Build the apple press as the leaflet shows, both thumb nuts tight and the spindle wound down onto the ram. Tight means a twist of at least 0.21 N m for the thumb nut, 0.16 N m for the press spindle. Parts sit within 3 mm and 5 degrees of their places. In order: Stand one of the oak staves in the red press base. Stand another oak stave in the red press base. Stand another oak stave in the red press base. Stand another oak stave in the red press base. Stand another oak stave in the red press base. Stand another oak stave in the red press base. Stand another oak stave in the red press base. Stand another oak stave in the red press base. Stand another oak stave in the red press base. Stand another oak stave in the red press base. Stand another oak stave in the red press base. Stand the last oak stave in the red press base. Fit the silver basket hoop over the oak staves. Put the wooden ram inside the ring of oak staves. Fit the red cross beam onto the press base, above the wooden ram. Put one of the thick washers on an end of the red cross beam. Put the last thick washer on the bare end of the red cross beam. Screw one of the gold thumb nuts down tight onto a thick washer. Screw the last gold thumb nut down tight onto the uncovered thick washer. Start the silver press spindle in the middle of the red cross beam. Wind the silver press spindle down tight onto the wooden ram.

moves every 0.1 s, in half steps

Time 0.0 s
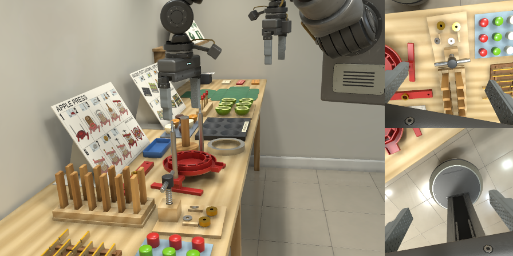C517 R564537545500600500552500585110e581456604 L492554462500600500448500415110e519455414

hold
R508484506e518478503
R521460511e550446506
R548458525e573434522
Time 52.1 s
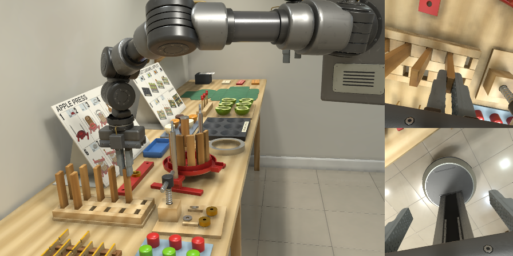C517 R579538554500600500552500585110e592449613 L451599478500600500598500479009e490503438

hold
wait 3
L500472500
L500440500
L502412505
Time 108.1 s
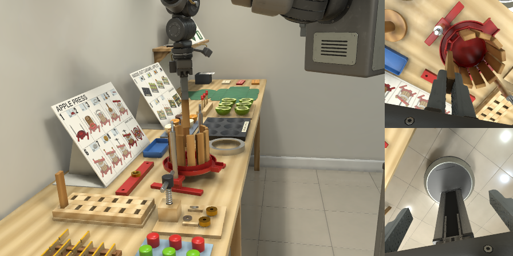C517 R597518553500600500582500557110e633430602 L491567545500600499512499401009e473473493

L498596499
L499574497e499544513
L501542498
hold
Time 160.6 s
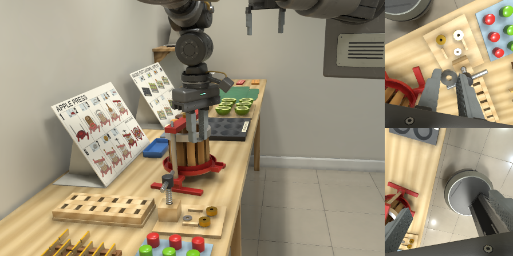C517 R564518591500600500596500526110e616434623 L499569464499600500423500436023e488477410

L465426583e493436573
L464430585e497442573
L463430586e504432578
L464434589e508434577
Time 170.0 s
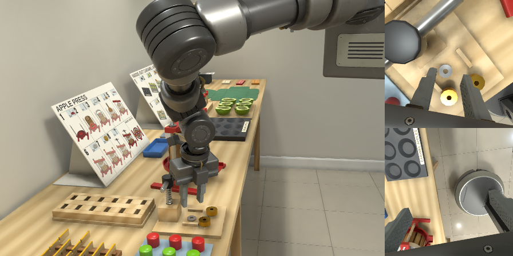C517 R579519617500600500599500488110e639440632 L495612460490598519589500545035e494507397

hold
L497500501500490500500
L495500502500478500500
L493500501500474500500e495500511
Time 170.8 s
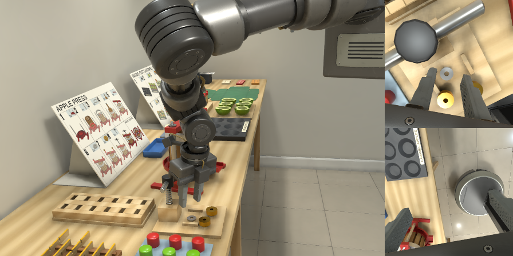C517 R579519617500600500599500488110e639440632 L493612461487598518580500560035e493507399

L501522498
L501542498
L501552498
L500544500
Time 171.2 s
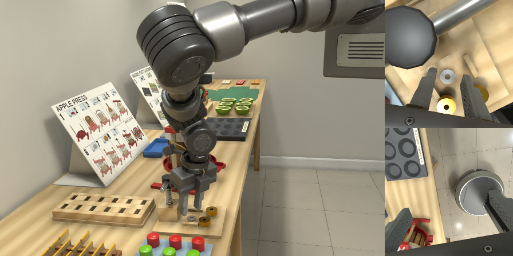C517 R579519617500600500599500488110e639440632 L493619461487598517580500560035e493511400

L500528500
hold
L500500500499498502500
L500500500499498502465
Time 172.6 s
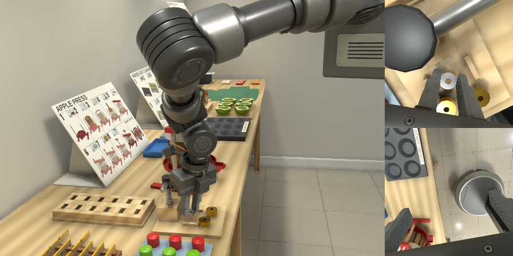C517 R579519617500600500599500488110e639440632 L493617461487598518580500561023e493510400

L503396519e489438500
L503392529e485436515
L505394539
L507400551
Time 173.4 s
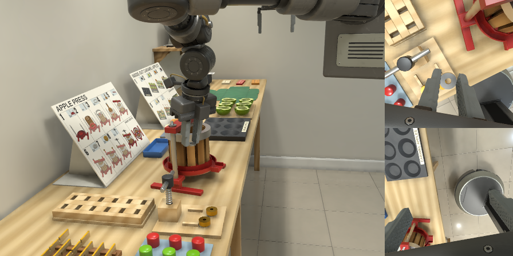C517 R579519617500600500599500488110e639440632 L495579478487598518580500561023e486485415

L510428589e488434599
L510436593e494440600
L511440596
L512444599
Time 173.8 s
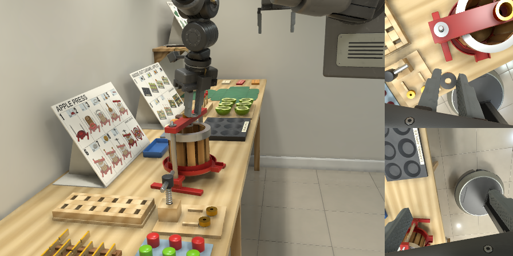C517 R579519617500600500599500488110e639440632 L497563499487598517580500561023e484472436

L510446598
L511450601
L511452602
L512456605e526468592
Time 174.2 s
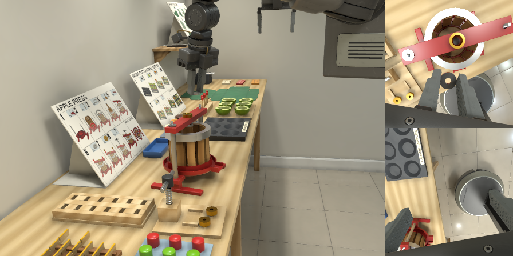C517 R579519617500600500599500488110e639440632 L500552520487598517580500561023e488465455

L511462607e531472591
L512476609e533484595
L511494607
L510530593
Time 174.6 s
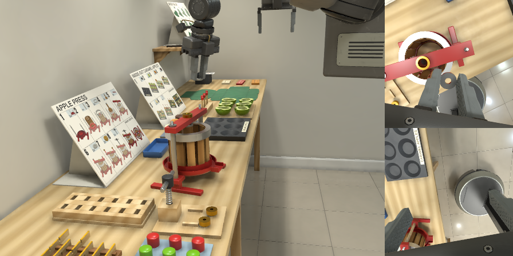C517 R579519617500600500599500488110e639440632 L502547542487598517580500561023e495461475

L507562575
L503576545
L500566520
L499542502
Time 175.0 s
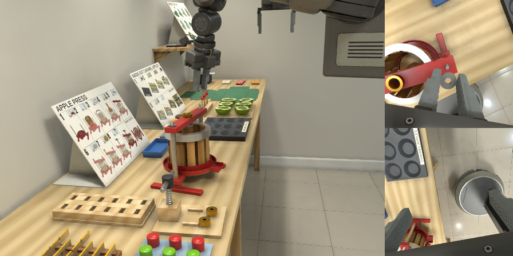C517 R579519617500600500599500488110e639440632 L503560554487598517580500561023e497471487

hold
hold
hold
hold
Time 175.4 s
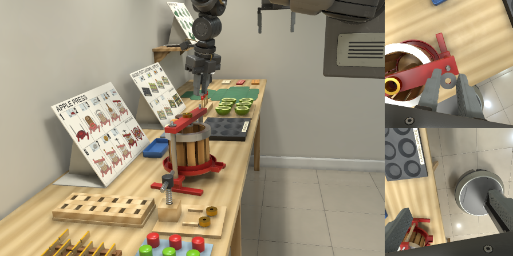C517 R579519617500600500599500488110e639440632 L503562553487598517580500561023e497473487

L494518508
L490534513
L492540509
L495534502
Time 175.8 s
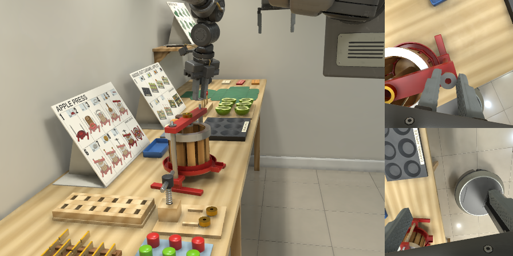C517 R579519617500600500599500488110e639440632 L502567555487598517580500561023e497477489

L498528499
L501522498
L503520499
L500520500
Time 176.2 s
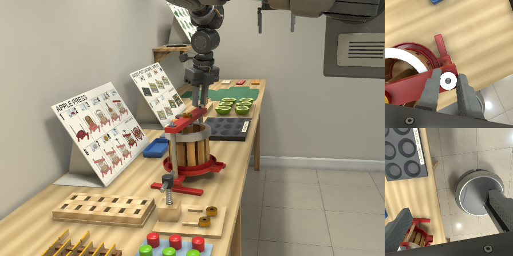C517 R579519617500600500599500488110e639440632 L502572555487598517580500561023e497480489

hold
hold
L500502500
hold
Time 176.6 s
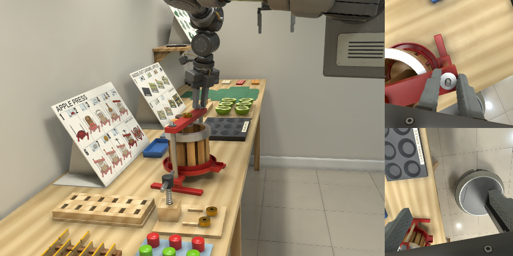C517 R579519617500600500599500488110e639440632 L502574555487598517580500561023e497481489

hold
L500500500500500500513
hold
hold
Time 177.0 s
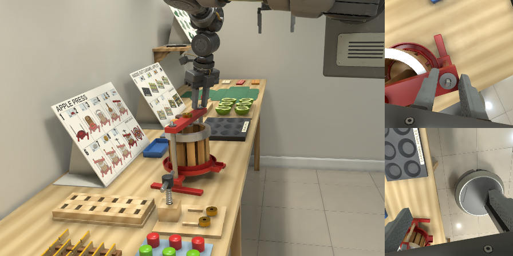C517 R579519617500600500599500488110e639440632 L502574555487598517580500561036e497481489

hold
hold
hold
L500472500
L500442496500498500500
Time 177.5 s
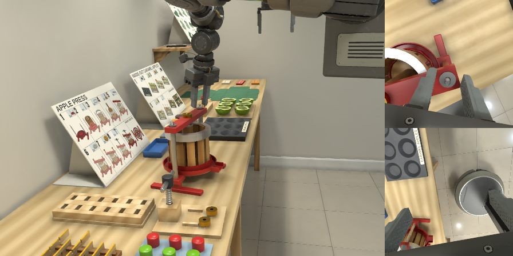C517 R579519617500600500599500488110e639440632 L502570555487598517579500561036e497480489

L500420478498492499500e499436478
L504422456497486497505
R501498498 L504452425497476497500
L503488401495468496500
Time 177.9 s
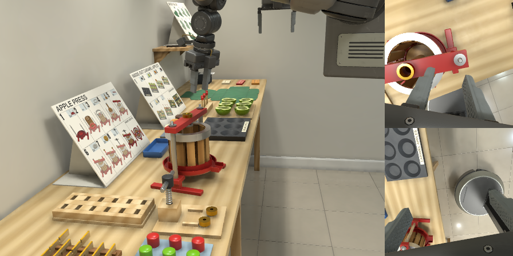C517 R579519617500600500599500488110e639440632 L503558544486598514571500570041e495469482

L503516390494464493500e477482438
L503530390494464493500e478486439
L505536391494464493500
L507538392494464493500
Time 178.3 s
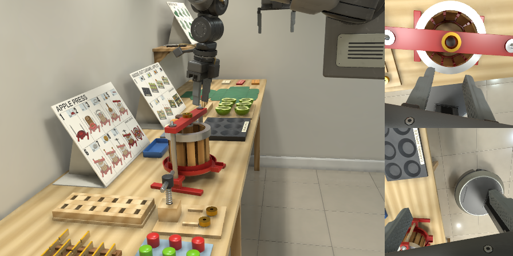C517 R579519617500600500599500488110e639440632 L503563524487599508553500585041e490468469

L506538394497464492500
L505540396497466492500
L505542396497466492500
L506542398497466492500
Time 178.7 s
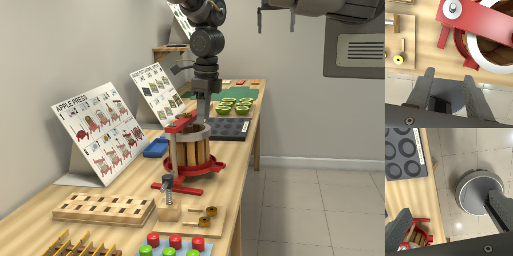C517 R579519617500600500599500488110e639440632 L504572500492600503528499596041e485475453

L507546403497466492500e487534423
L507552403496468494500e491536424
L506558409498470495500e494554413
L505566413501470494500
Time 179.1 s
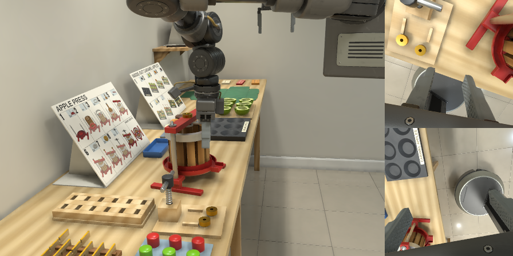C517 R579519617500600500599500488110e639440632 L506583481496600500505500600041e483484436

L504576419501472494500
L503582427500476496500
L505590443500482496500
L504594456499486497500
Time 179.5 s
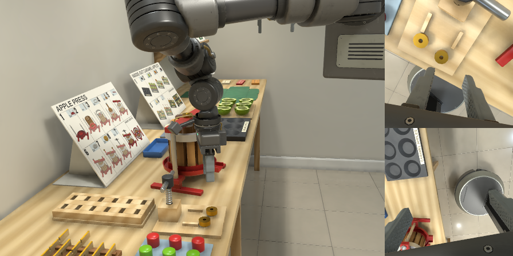C517 R579518617500600500599500488110e639440632 L506601467500600500489500599041e484498421

L502584475500492500500
L499566487500496500500e507540494
L500538496
hold
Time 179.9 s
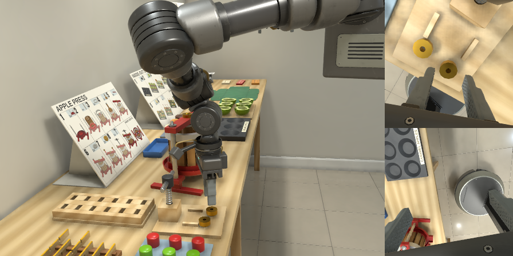C517 R579519617500600500599500488110e639440632 L506613464500600500486500599041e486508418

hold
hold
hold
L503522499
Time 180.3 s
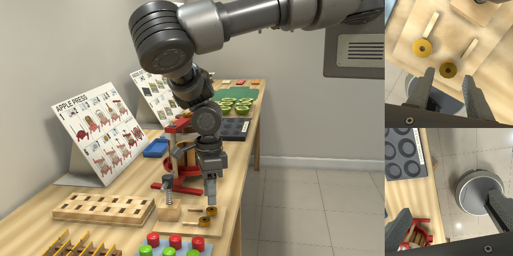C517 R579519617500600500599500488110e639440632 L506613464500600500486500599041e486508418

L504544500
L504552500
L502542501
L502524501
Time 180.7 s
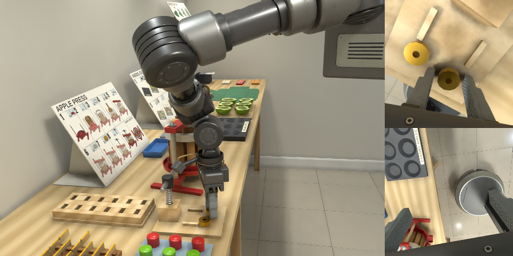C517 R579519617500600500599500488110e639440632 L507623464500600500486500599041e487514420

hold
hold
L500500500500498500460
hold
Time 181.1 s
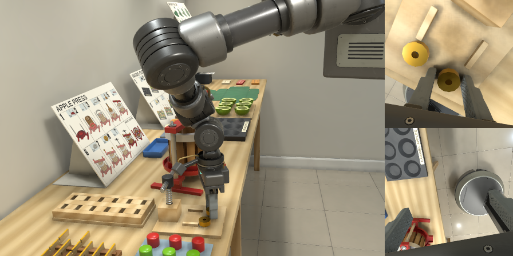C517 R579519617500600500599500488110e639440632 L507623464500600500485500599030e487515420

hold
hold
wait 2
L500468500
L500432500
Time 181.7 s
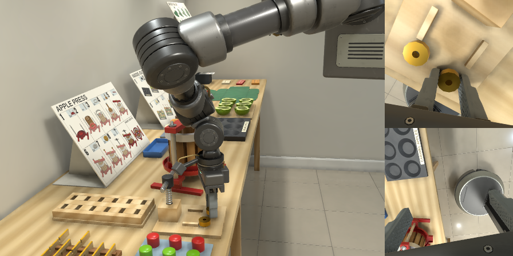C517 R579519617500600500599500488110e639440632 L507621464500600500485500599028e487514419

L498404504500494500500e489434491
L497392507500486500500e488422497
L492384514500478500500e490416502
L490384519498470499500e494416504
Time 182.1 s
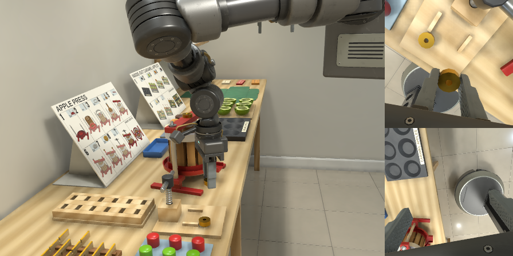C517 R579519617500600500599500488110e639440632 L506599466499600501476499597028e485499418

Re500498500 L485386524498458499500e495418511
L480392531498446499500e496418514
L478402536498434499500e498426519
L475408544500428500500e502430527
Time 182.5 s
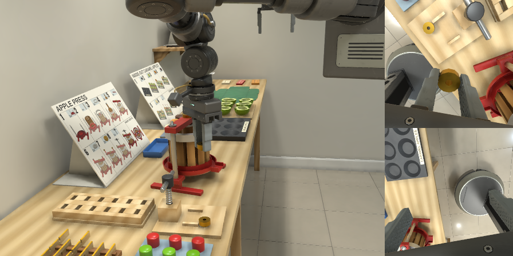C517 R579518617500600500599500488110e639440632 L502577472500600500443500582028e485483420

L475426544500426500500e502442527
L475436544501426498500e506434531
L475444544501426498500e507440534
L472446545500424500500
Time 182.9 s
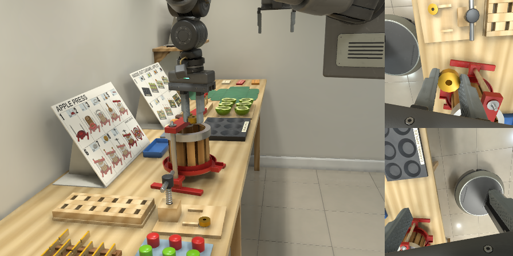C517 R579519617500600500599500488110e639440632 L498565480500600500412500548028e486469426

L475450544500426500500
L475450544500426500500e507458534
L473450543500426500500e513448536
L473450543500426500500e513456536
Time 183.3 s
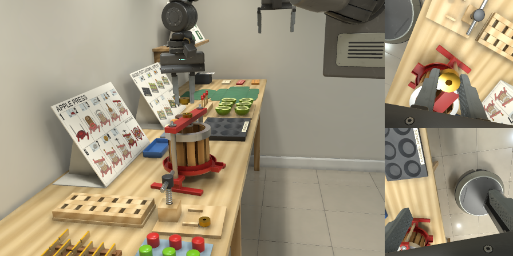C517 R579518617500600500599500488110e639440632 L492553490500600500401500489028e487461433

L476456542500428500500e508474532
L476462542500426500500e505484535
L474478541500426500500e501496538
L473498543500426500500e498508540
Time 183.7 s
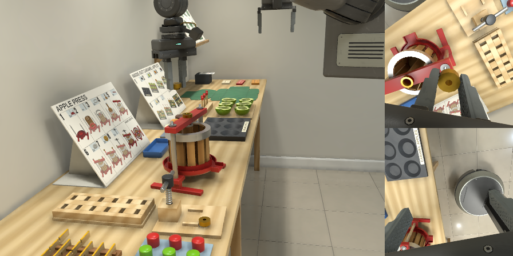C517 R579518617500600500599500488110e639440632 L487545498500600500416500446028e489457441

L477536538500434500500e490532539
L481568533502444501500e484552537
L487582521501464503500e485556526
L494572508501484503500
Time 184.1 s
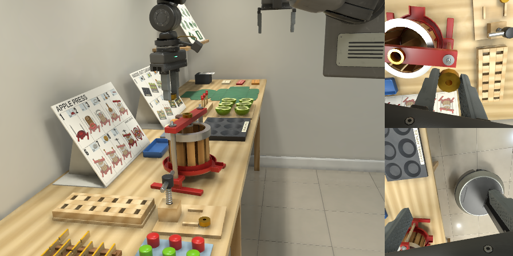C517 R579519617500600500599500488110e639440632 L482556506500600500449500414028e486466448

L498544499
hold
L503500499
hold
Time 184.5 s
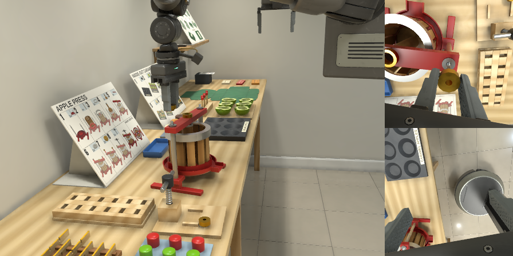C517 R579518617500600500599500488110e639440632 L482562506499600500451500413028e485470449

hold
L500522500
L500542500
L500544500
